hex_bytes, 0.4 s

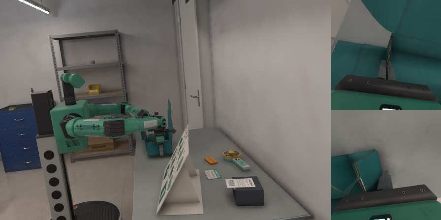R -79 613 1597, 0 100 0, 6 0 -100, 0. L -97 606 1964, 57 82 5, 9 0 -100, 2. Base. Camera 647, -2 21 98, 100 9 0

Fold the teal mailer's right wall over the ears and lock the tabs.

7F778060499990680DB5C8007FC801800800800FFF800800800
